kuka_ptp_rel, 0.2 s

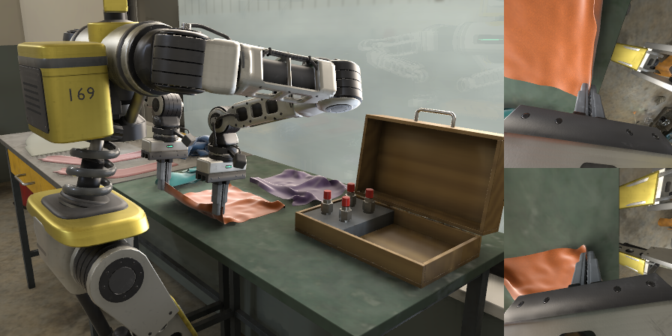R joints 80 17 -113 120 -104 71 13, 239 -26 804, -13 0 -99, -99 -6 13, 2. L joints 76 56 -113 142 64 -76 -1, 209 183 817, -12 0 -99, -99 0 12, 2. Torso joints 404. Base. Camera -343 -896 1207, 59 76 -28, 78 -62 -1

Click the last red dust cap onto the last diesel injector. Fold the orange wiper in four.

R: PTP_REL {A1 1.13, A2 0.80, A3 2.13, A4 -1.73, A5 5.74, A6 0.89, A7 -4.19}
R: GRIP(0.0)
L: PTP_REL {A1 2.21, A2 0.29, A3 2.06, A4 -1.78, A5 7.02, A6 -0.51, A7 -3.67}
L: GRIP(0.0)
